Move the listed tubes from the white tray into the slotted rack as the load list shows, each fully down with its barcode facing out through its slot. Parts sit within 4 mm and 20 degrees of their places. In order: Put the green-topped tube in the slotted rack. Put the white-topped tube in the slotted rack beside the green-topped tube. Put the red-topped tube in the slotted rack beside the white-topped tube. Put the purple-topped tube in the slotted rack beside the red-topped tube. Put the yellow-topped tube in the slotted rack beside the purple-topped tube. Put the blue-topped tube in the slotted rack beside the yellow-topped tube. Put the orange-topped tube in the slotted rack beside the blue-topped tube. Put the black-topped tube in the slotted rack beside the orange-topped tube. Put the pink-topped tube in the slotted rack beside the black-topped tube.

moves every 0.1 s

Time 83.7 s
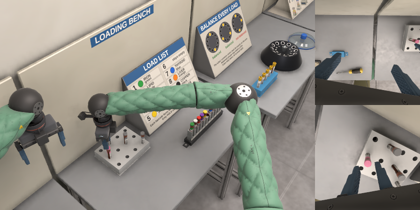C544 R448754454500600500503500600032e575693456 L410706407500600500580500560110e366672290

hold
R501498499500500500500
R500500499
R500505499
R500511499
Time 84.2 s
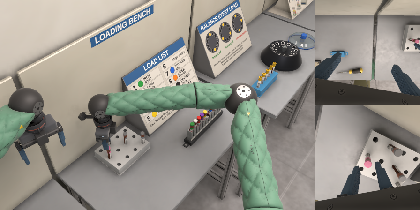C544 R448755453500600500503500600032e575694456 L410706407500600500580500560110e366672290

R501516499
R501517499
R501515500
R501511499500501500475
R501506499
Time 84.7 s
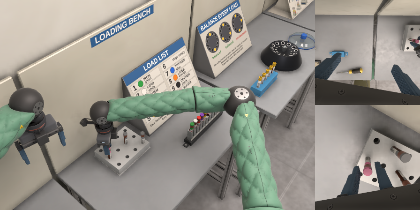C544 R448763454500600500504500600032e575698457 L410706407500600500580500560110e366672290

hold
hold
hold
hold
R500496499e493500500
R500487499e494496499
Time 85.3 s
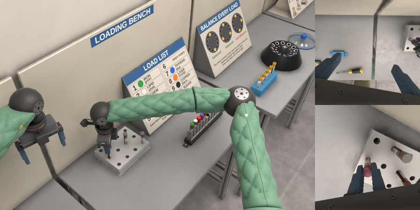C544 R448763454500600500504500600016e575698457 L410706407500600500580500560110e366672290

R500475499e495492498
R501464499e495490497
R501456499500501500500e495487496
R503452501500504500500e497484495
R508450503500508500500e500482494
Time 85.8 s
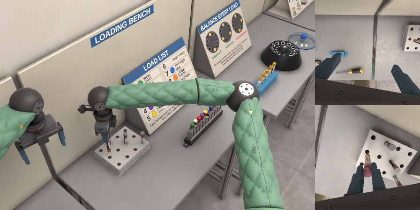C544 R449743454500600500508500600016e576690455 L410706407500600500580500560110e366672290

R516458507500513500500e507486495
R524466512500517500500e515490496
R534476519500521500500e524496498
R543483525500525500500e532500498
R552492529500528500500e539505498
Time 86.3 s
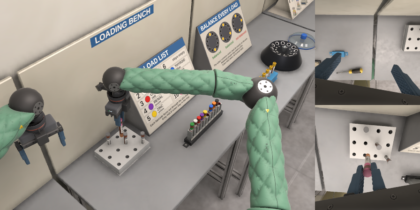C544 R465730463500600500542500591016e589684452 L410706407500600500580500560110e366672290

R556496531500530499500e542507497
R558498532500531499500e542509496
R557499532500531500500e541510495
R555499530500530500500e538511494
R555499530500530499500e536511493
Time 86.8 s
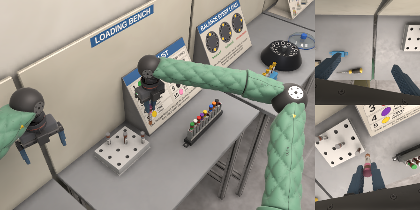C544 R492730479499600500580501559016e615688449 L410706407500600500580500560110e366672290

R555498530500530499500e533511493
R556498531500530499500e533512492
R556497531501530500500e531511491
R555498531501530500500e528512491
R556498531500530500500e525512492
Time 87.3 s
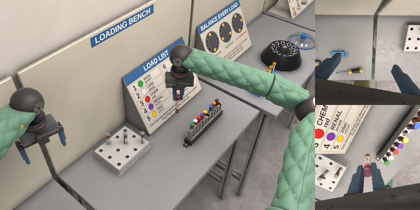C544 R523730497499600500600501504016e635694443 L410706407500600500580500560110e366672290

R556498531500530499500e523512492
R556498531500530499500e520512493
R555498531500530499500e517510493
R557498532501531500500e517511493
R555499530501529500500e514510494
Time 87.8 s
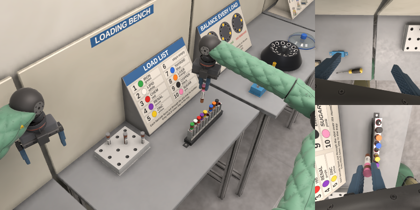C544 R553730514500600500587500451016e649700437 L410706407500600500580500560110e365672290

R554499530501523500500e512510495
R549501526500515499500e507507497
R537505520500508499500
R524506513
R510504505
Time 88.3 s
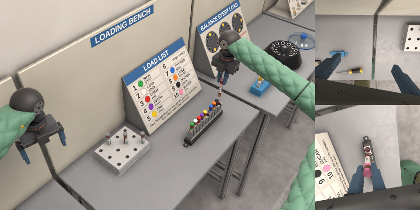C544 R572733526500600499576500435016e655705434 L410706407500600500580500560110e365672290

R503500500
hold
hold
R500506499
R501515499
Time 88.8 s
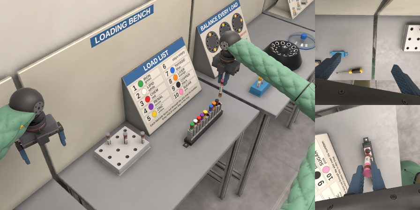C544 R572735526500600500576500435016e656706434 L410706407500600500580500560110e365672290

R501524499
R500525498
R499523498
R500520498e497503503
R500521498e497503503
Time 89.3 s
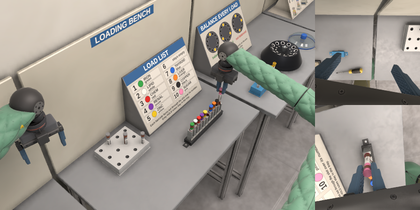C544 R573748526500600500576500435016e658710433 L410706407500600500580500560110e365672290

R500523498e497504503
R500525498e496505504
R500523499e496505504
R500517499e495502504
R500512498
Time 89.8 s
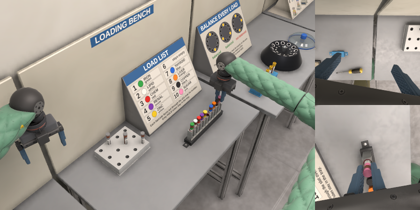C544 R573760526500600500576500435016e659713433 L410706407500600500580500560110e365672290

R499504498
hold
hold
hold
R500498499500500500500
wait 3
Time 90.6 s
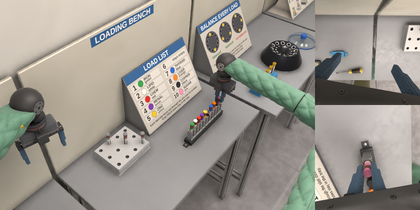C544 R573761526500600500576500435016e659713433 L410706407500600500580500560110e365672290

R500498498501500500516
hold
R500498498500500500500
hold
hold
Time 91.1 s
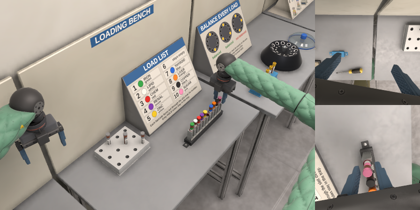C544 R573761526500600500576500435032e659713433 L410706407500600500580500560110e365672290

R499490499
R499480498
R500467498
R502457497500500500526
R506452493e495487501
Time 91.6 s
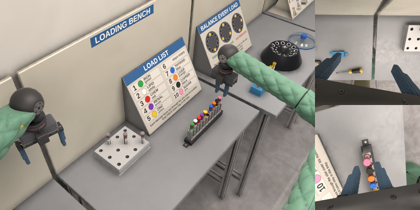C544 R573747526500600500576500435038e659711433 L410706407500600500580500560110e365672290

R512453488500500500540e500490498
R520458481500500500535e508496493
R526467477500500500539
R525475477
R520483481
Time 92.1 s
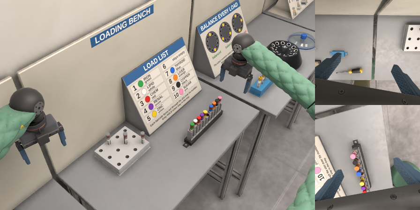C544 R583731517499600501576501435110e666712427 L410706407500600500580500560110e365672290

R512489488
hold
hold
hold
hold
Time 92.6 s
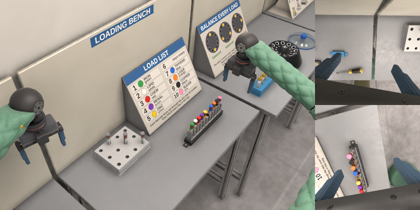C544 R586729515500600500576500435110e668713426 L410706407500600500580500560110e365672290

hold
hold
R501498498
hold
R500498498
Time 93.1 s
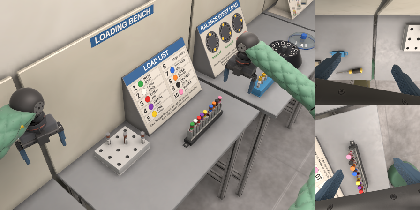C544 R586729515500600500576500435110e668713426 L410706407500600500580500560110e365672290

hold
hold
hold
hold
hold
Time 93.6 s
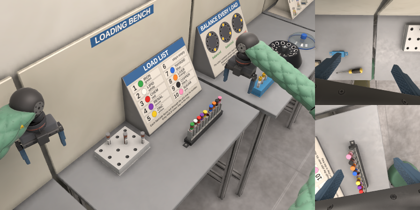C544 R586729515500600500576500435110e668713426 L410706407500600500580500560110e365672290

done
